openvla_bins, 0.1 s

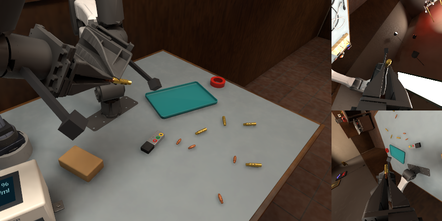R -102 -52 411, 51 -6 86, -47 82 33, 6. L -89 -58 439, -2 50 -87, 56 -71 -42, 9. Camera 527, 5 -78 -62

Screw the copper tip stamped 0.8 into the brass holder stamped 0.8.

128 128 128 154 130 163 10 128 128 128 128 128 128 14
